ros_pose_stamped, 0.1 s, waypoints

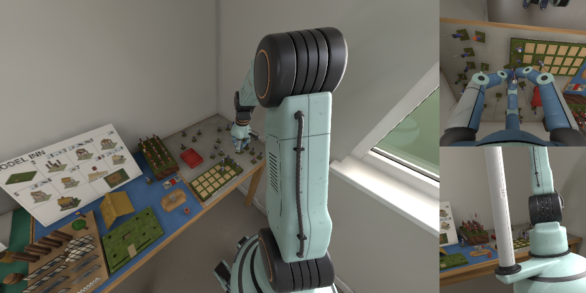R 358 -252 162, -4 3 -100, 44 90 1, 5, tips 0 -10 146, 12 6 147, -8 4 146. Base. Head -41 46. Camera 34 157 698, 53 -46 -72, -65 -76 0
pose: {position: {x: 0.3582, y: -0.2519, z: 0.1621}, orientation: {x: -0.225, y: -0.974, z: -0.009, w: 0.021}}
gripper: {position: 0.0052}
thumb: {thumb_x: 0.0000, thumb_y: -0.0098, thumb_z: 0.1456}
index: {index_x: 0.0118, index_y: 0.0062, index_z: 0.1465}
middle: {middle_x: -0.0077, middle_y: 0.0039, middle_z: 0.1459}
base: {forward: 0.0000, left: 0.0000, turn_left: 0.000}
head: {pan: -0.713, tilt: 0.801}

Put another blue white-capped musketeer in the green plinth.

pose: {position: {x: 0.3650, y: -0.2330, z: 0.1621}, orientation: {x: -0.062, y: -0.998, z: -0.010, w: 0.030}}
gripper: {position: 0.0000}
thumb: {thumb_x: 0.0000, thumb_y: -0.0055, thumb_z: 0.1434}
index: {index_x: 0.0023, index_y: 0.0011, index_z: 0.1415}
middle: {middle_x: -0.0008, middle_y: 0.0037, middle_z: 0.1429}
base: {forward: -0.0005, left: 0.0002, turn_left: 0.000}
